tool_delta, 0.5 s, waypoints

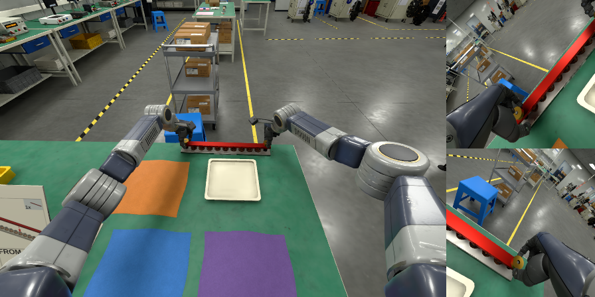R 189 550 628, 0 100 0, 2 0 100, 13, tips 13 28 125, 16 66 126, 7 45 69, -10 42 62, -22 41 57. L -157 555 632, 0 100 0, -34 0 -94, 22, tips 15 -21 124, 15 -72 125, 6 -43 74, -10 -40 66, -22 -39 59. Base. Head 0 43. Camera 611, 0 68 73, 100 0 0

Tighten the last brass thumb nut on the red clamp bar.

R500500500500500500506t495497500i505503500m500500499r500500500l500500500 L500500500i500500500m499500500r500500500l501500499 B500500500 E501500
